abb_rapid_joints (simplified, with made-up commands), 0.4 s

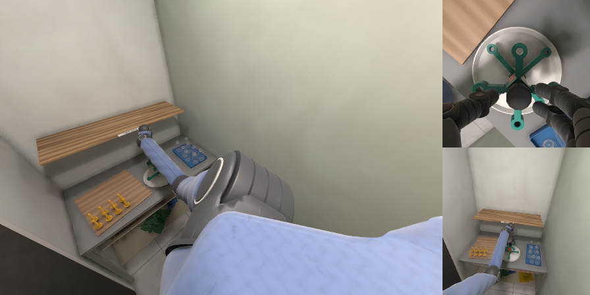R joints 32 27 22 67 30 -108 12, 763 -804 975, 0 -1 -100, 28 -96 1, 52, tips 0 -38 176, 15 37 178, -15 37 178. Torso joints 931. Base. Head -77 38. Camera 76 -94 1759, 18 -76 -62, -97 -23 0
MoveAbsJ [31.5,26.9,22.1,66.8,29.8,-108.0,12.1], v10, fine, tool0;
g_MoveTo 52.1;
Set_thumb [0.0,-37.8,176.5];
Set_index [15.2,37.1,178.1];
Set_middle [-15.2,36.6,178.3];
Set_torso [931.4];
Set_base [0.0,0.0,0.0];
Set_head [-77.0,38.0];

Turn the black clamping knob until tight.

MoveAbsJ [31.7,24.3,30.4,68.7,6.6,-107.0,-21.1], v100, fine, tool0;
g_MoveTo 52.4;
Set_thumb [0.0,-37.6,176.1];
Set_index [15.2,36.9,178.2];
Set_middle [-15.2,36.7,178.4];
Set_head [-76.9,38.0];
